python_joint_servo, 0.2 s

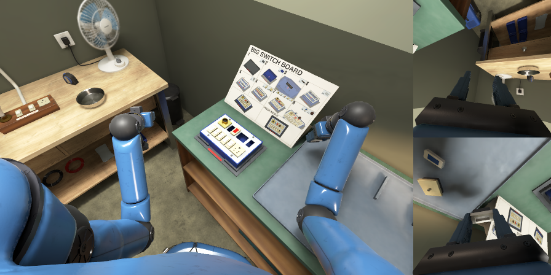R joints 12 28 103 5 -111 -24, 617 -315 118, 35 1 -94, -22 97 -8, 47. L joints 17 6 133 0 -87 0, 542 358 167, 75 23 -62, -30 95 0, 50. Torso joints 585. Base. Camera 103 15 702, 58 13 -80, 21 -98 0
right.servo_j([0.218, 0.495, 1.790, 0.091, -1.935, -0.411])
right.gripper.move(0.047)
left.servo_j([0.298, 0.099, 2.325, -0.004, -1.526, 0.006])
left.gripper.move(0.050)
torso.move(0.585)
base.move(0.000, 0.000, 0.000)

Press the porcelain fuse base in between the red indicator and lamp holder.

right.servo_j([0.117, 0.424, 1.921, 0.094, -1.975, -0.439])
right.gripper.move(0.037)
left.servo_j([0.298, 0.100, 2.321, -0.004, -1.525, 0.006])
